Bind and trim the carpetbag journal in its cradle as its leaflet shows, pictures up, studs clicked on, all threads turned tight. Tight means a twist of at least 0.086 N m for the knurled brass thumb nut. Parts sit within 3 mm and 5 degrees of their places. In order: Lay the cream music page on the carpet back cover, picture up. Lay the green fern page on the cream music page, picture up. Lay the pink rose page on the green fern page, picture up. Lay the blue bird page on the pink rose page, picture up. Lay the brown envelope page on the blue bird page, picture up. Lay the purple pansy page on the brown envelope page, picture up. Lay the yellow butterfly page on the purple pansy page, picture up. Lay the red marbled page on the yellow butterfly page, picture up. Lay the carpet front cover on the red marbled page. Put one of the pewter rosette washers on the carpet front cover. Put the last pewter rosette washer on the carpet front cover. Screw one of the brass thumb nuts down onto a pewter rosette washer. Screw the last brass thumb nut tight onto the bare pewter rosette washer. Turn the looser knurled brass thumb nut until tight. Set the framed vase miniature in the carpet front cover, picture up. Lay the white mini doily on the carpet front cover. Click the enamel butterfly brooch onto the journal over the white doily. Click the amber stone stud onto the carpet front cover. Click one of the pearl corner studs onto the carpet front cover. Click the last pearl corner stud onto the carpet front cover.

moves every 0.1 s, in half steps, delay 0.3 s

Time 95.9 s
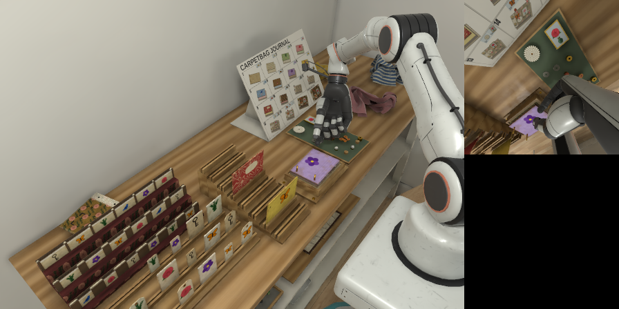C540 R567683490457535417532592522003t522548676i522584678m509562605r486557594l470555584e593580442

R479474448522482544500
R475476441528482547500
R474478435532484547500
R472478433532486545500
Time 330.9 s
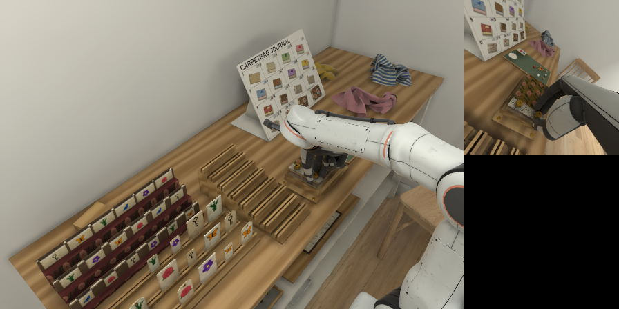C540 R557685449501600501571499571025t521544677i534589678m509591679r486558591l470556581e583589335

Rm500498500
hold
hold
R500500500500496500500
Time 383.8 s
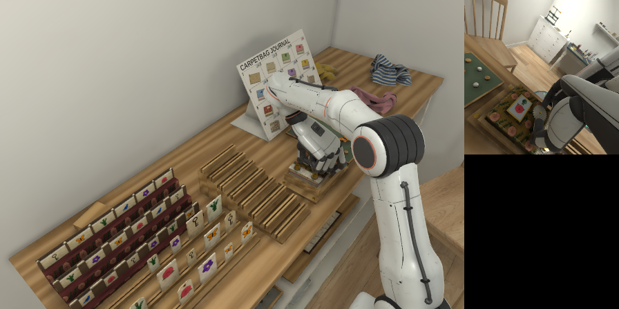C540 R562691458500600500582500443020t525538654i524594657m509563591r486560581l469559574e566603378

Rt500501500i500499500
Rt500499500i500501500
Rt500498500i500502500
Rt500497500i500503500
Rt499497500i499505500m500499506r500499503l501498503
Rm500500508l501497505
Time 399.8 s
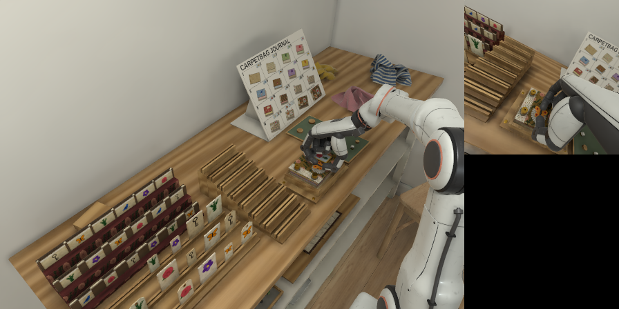C540 R563689459488598484427502569006t524545655i527582655m509564589r485561579l469559572e586592354

hold
hold
hold
hold
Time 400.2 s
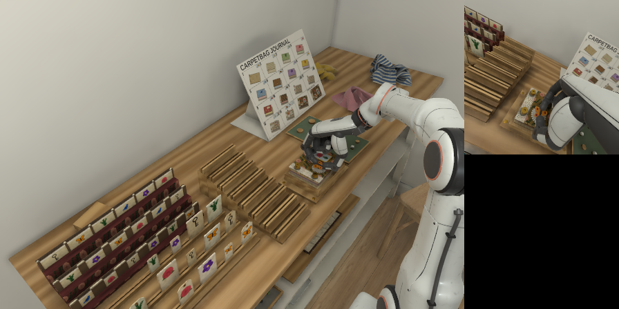C540 R563688459488598484428502569006t524546656i526582656m509564589r485561579l469559572e586592353

Rt501508496i501492496
Rt500500499i500499500l500500501
Rt500499500i500501500l500500501
Rt500498500i500502500l501500500
Rt500497500i500503499l501500500
Rt500496500i500503499
R500498498i499506499m500499506r500498505l501498503
Rt501499500i499506500m500499508l501496505
Rt501501499m499501510r500497510l500499506
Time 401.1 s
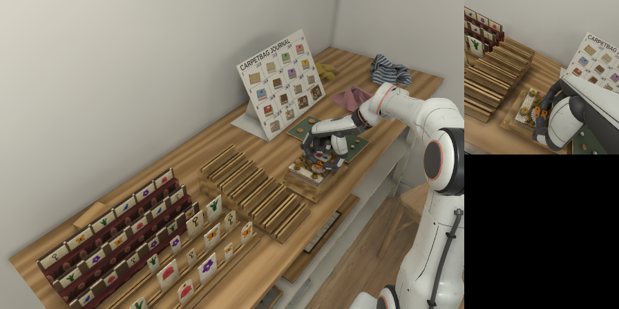C540 R563688459488598484428502569009t524544655i526585657m509564589r485561579l469559572e586591353

Ri500501500m499500509r500499506l501499504
Ri500499500m500499507r500500505
R500502498m500499505r500500503l501500502
Rr500500503l501500502
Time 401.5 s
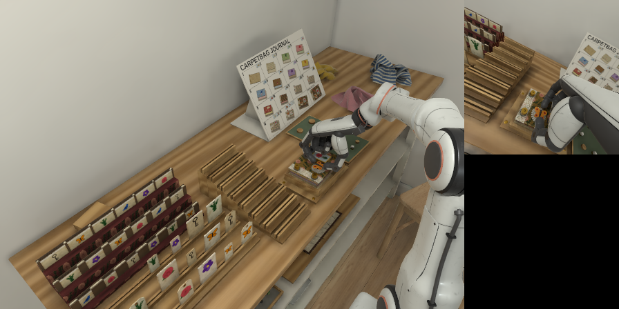C540 R563688459488598484428502569014t524542655i525591656m509563597r485559585l469556577e586591353

Rm500500502r500500503l500500502
R500492500r500499502l500500502
R500480500r500499502l500500502
R500474498l501500502
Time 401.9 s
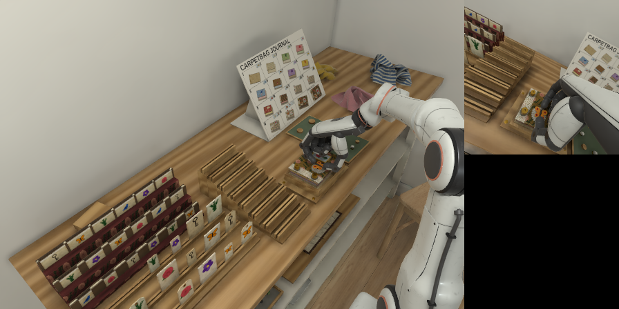C540 R563688459488598484428502569012t524543654i525591656m509562604r486558591l469556580e586591353

R500476498l501500502
R500482500
hold
Rl501499501
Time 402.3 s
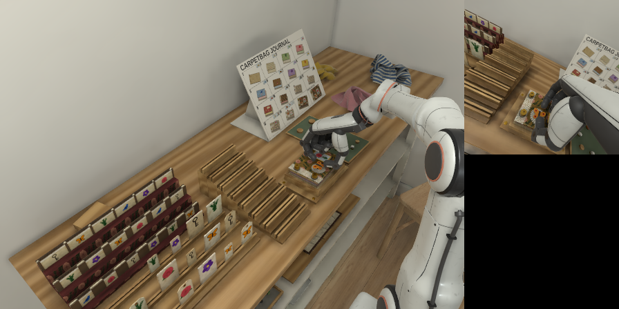C540 R563685459488598484428502569012t524543654i525590656m509562605r486557594l469556583e586591352

hold
hold
hold
R505496509500504498500t500502500i500498500
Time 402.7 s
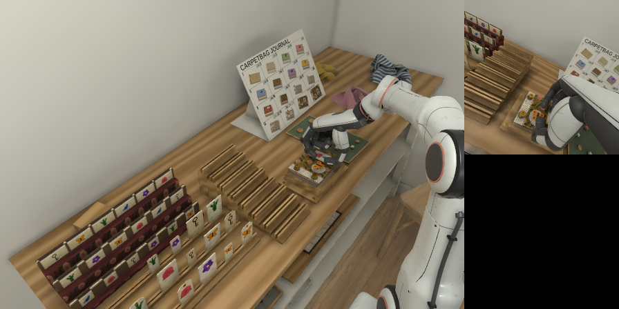C540 R563683459488598484428502569012t524543654i525590656m509562605r486557594l470555585e586591352

R512494521502506498500t500503499i500497499m500500499r500500499l500500499
R522494540504508496500t500502500i500498500m499500500r500500499l500501500
R535496558507512495500t500503499i500496499m500500499l500500499
R545502575509518495500t501508498i501492497m500500496r500500496l501501497
R550508587509520493500t500499500i500499500m500500501r500500501l501500500
R553520594509520491500t500497501i500503501r500500501
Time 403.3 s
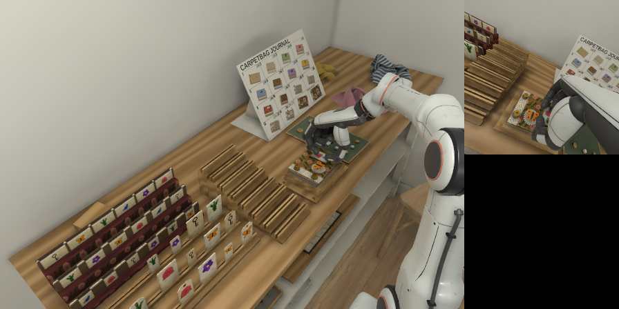C540 R566682464489598486431502572009t525545654i525588656m509562605r486557594l470555584e586592354

R553532596509520491500
R552540591509522491500l500500501
R548544585511520491500
R541540572511516491500
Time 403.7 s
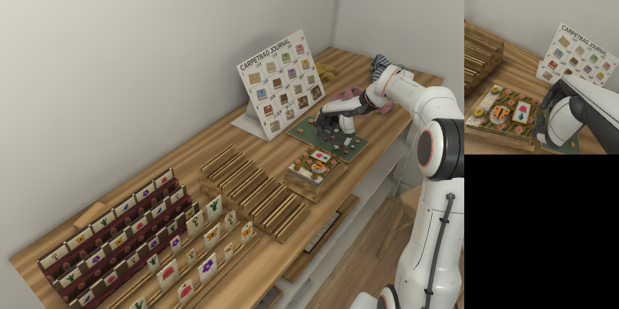C540 R577684483493599492441502581006t525547654i525586656m509561605r486557593l470556584e588595365

R531534557509514493500
R520522538507510495500
R512512521506506497500
R505502509
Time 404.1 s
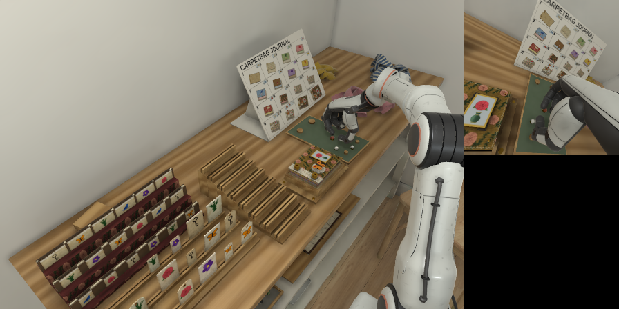C540 R587694502497600496453502589009t525545654i525588656m509562606r486557594l470556585e591602379

hold
R498498498
hold
hold
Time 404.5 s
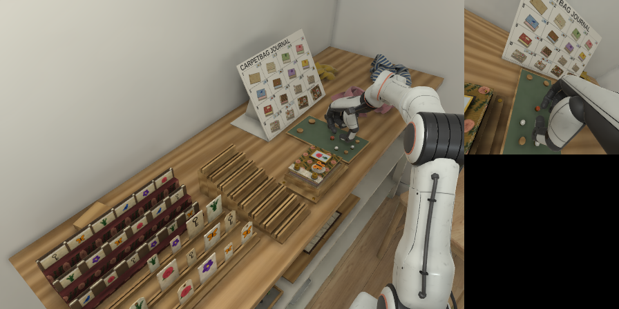C540 R591697508499600499458500591009t525545654i525588656m509562606r486557594l470556585e592604383

hold
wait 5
R496504504
R493510511
R488516517
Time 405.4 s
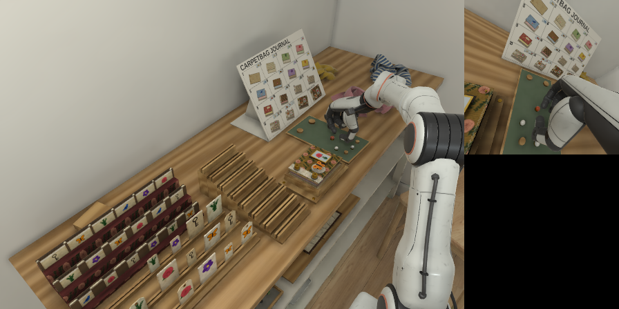C540 R591697508500600500458500591009t525545654i525588656m509562606r486557594l470556585e592604382

R486518519
R491518511
R498514504
R500510498
